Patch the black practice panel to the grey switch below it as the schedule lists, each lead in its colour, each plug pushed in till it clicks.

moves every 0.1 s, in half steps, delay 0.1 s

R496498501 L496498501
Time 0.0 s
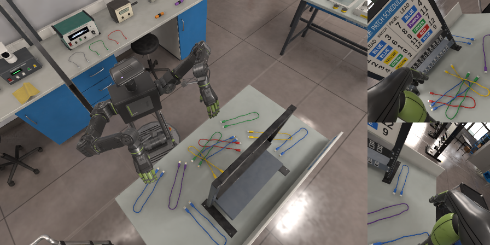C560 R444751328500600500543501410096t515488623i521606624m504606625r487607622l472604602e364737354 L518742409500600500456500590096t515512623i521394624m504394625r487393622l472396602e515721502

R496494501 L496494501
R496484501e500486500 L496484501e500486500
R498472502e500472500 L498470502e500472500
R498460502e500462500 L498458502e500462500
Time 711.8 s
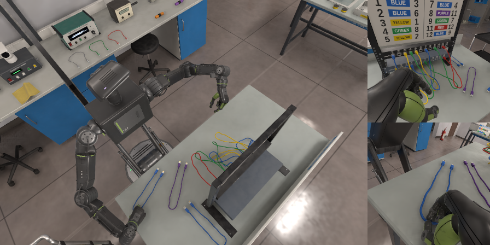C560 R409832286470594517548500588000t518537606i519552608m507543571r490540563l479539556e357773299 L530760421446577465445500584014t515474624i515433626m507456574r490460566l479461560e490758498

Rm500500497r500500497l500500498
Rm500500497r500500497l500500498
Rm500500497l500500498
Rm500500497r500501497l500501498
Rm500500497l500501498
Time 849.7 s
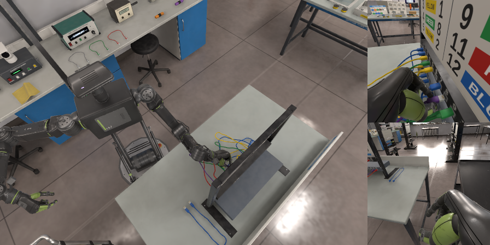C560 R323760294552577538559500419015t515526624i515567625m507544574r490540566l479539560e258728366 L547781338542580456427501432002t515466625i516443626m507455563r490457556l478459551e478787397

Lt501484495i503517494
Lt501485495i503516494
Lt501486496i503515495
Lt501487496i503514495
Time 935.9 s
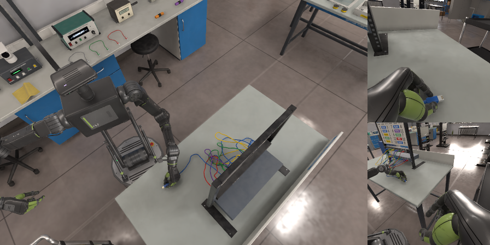C560 R304758299533577555586500448014t515526624i515568626m507543574r490541565l478539560e244737352 L455828325448576460440501580002t516466625i516441626m507456565r490459559l479460553e445803436

L500500502t500482494i503517493r500499498l500499499
L500500502i503518493m500500499r500499498l500499499
hold
Lm500500499r500499499l500499499
hold
L500492502
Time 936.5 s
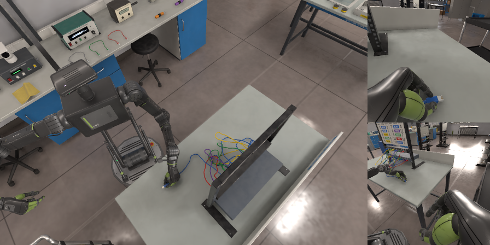C560 R304758298533577555586500448014t515526624i515568626m507543574r490541565l478539560e244737352 L455828325448576461440500580002t515465624i516442625m507455564r490458557l478458551e445803436

L500480502
L504460503
L505444505500496500500
L511428508500488500500
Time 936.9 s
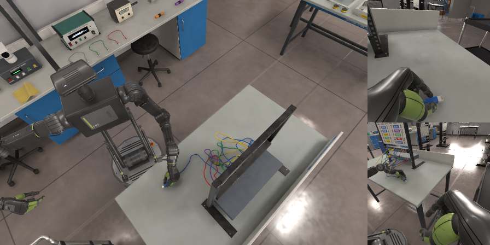C560 R304758298533577555586500448014t515526624i515568626m507543574r490541565l478539560e244737352 L455822325449576461440500580002t514465624i516442625m507455563r490457556l478458551e446803436

L518416513500480500500
L528410514500472500500
L534414515500466502500
L536428514500464502500
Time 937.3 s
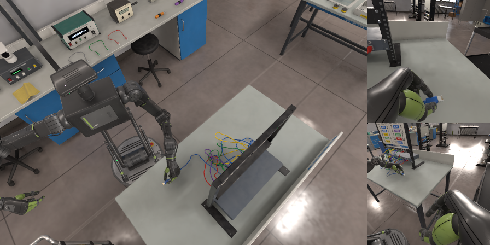C560 R304758298533577555586500448014t515526624i515568626m507543574r490541565l478539560e244737352 L460805327456576453427500568002t514465624i516442625m507455563r490457556l478458551e446803433

L541446510500464500500
L541462508500462500500
L541474508500462500500
L541478508500464500500
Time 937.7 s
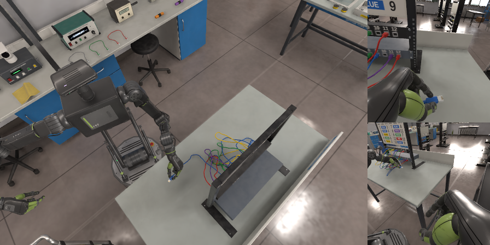C560 R304758298533577555586500448014t515526624i515568626m507543574r490541565l478539560e244737352 L469794329470576442411500545002t514465624i516442625m507455563r490457556l478458551e444803427

L541478508500464500500
L541482508500462500500t503482494r500499499
L541486508500462500500
L539484508500464500500
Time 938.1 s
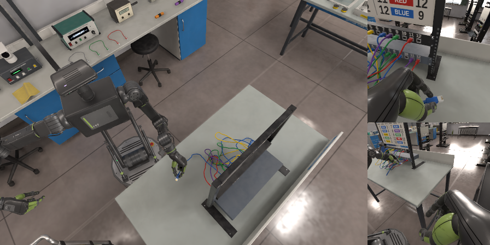C560 R304758298533577555586500448014t515526624i515568626m507543574r490541565l478539560e244737352 L478790330487576437402499519002t515465624i516442625m507455563r490457556l478458551e441803421

L539478508500464500500e509490469
L540476506500462500500e524484473
L542478506500462500500e521482469
L542482506500464500500
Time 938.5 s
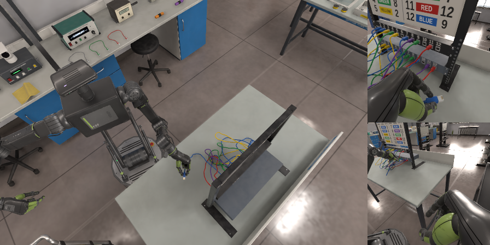C560 R304758298533577555586500448014t515526624i515568626m507543574r490541565l478539560e244736352 L487786331505576435400499491002t515465624i516442625m507455563r490457556l478458551e444801414

L542486506500464500500
L540484506500462500500
L540478506502462500500e522476461
L540472504502464500500e538468465
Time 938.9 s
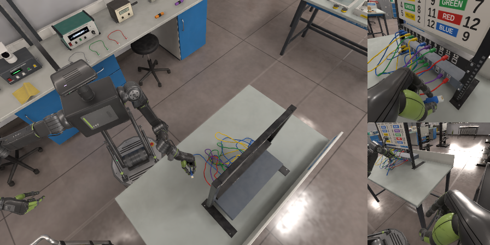C560 R304758298533577555586500448014t515526624i515568626m507543574r490541565l478539560e244737352 L497783331522576439407499464002t515465624i516442625m507455563r490457556l478458551e446797406

L544470507500464500500e530466462
L542470504500464500500e517466456
L540472500500466500500
L540482488500476500500
